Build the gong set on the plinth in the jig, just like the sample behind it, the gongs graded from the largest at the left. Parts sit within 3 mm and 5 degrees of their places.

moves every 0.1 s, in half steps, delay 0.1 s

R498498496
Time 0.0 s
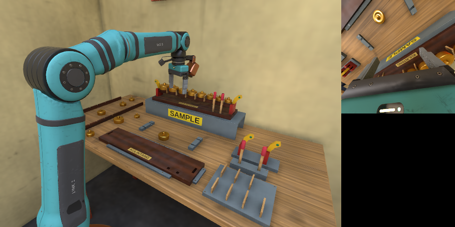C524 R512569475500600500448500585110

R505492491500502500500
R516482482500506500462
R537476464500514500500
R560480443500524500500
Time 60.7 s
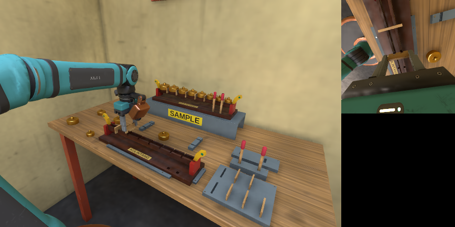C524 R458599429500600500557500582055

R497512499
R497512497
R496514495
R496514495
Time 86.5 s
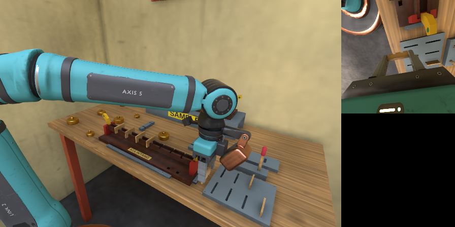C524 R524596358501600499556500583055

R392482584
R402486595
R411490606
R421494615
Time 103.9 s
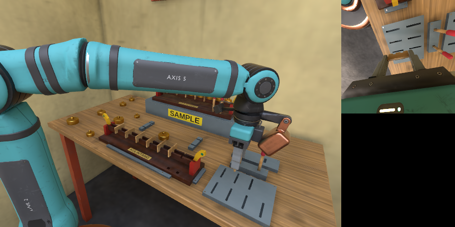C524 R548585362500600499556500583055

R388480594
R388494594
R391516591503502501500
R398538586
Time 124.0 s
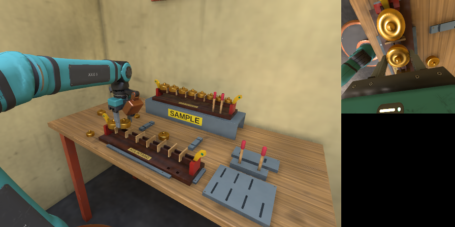C524 R451597433500600500556500583058

hold
hold
R497498499
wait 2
R497502499
R499506498
R499512498
R499516498
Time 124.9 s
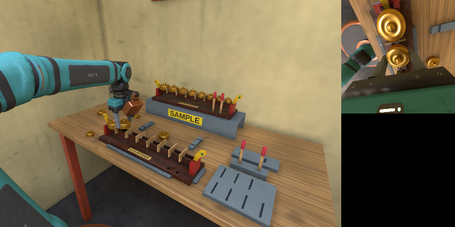C524 R451597433500600500556500583058

R499518498
R499518498
R497518499
R497516499
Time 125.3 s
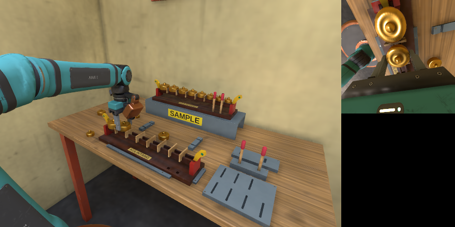C524 R451601433500600499556500583058

hold
R499504498
hold
hold
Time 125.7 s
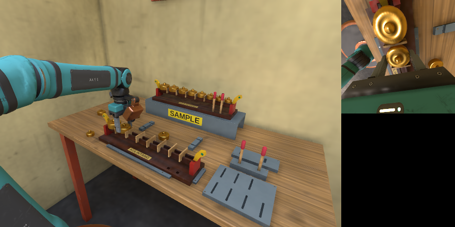C524 R451603433500600500556500583058

hold
R499500498500500500511
hold
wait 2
R497496499
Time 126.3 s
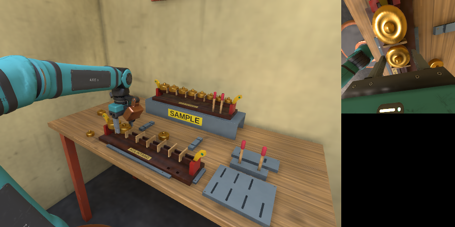C524 R451603433500600499556500583069

R497482499
R502464499
R514440503
R534428509500500500503
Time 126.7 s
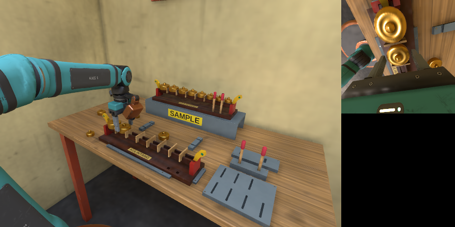C524 R452598433500600500556500583069

R569442518
R601468528
R625500533
R633522536
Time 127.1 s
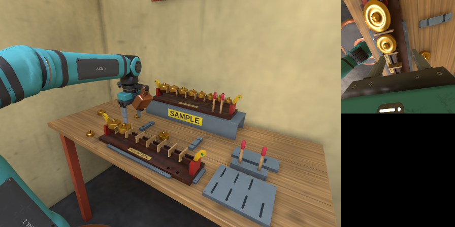C524 R466592437500600499556501583072

R632542534
R627556532
R610566528501500497500
R590572522
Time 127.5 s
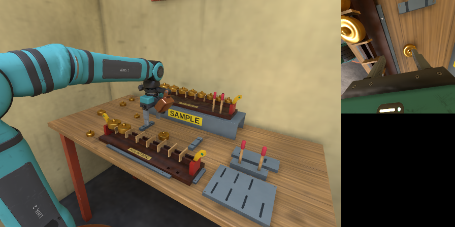C524 R487600443499600499556501583072

R558566514
R533556505
R512536502
hold
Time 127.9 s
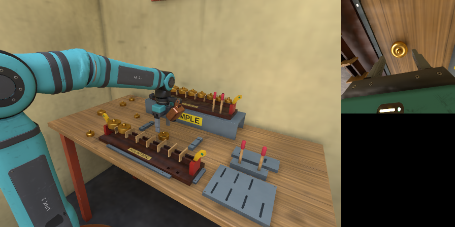C524 R495610445500600500556500583072

hold
R499500498
hold
hold
R500506500
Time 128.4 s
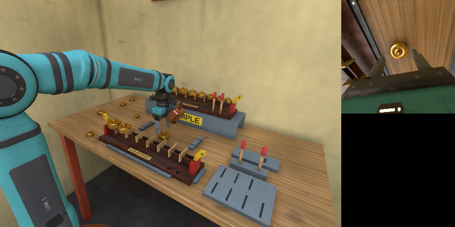C524 R495611445500600500556500583072

R500516500
R500532500
R500540500
R499540498
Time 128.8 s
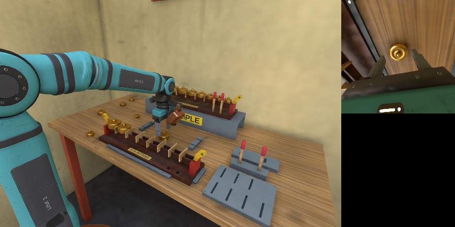C524 R495615445500600500556500583072

R499534498
R499522498
hold
hold
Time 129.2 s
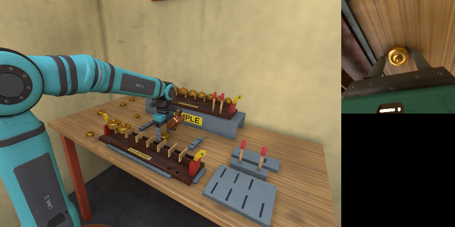C524 R495620445500600500556500583072

hold
R499498498500500500460
R499498498500500500460
R499498498500500500460
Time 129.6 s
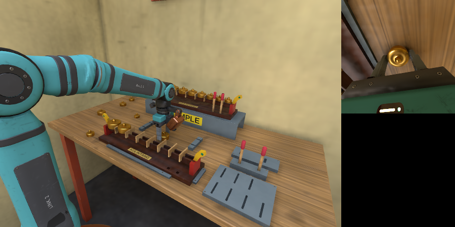C524 R495620445500600500556500583054

R499498498500500500490
R499490498500500500490
R499476498500500500490
R497452497
R493428494
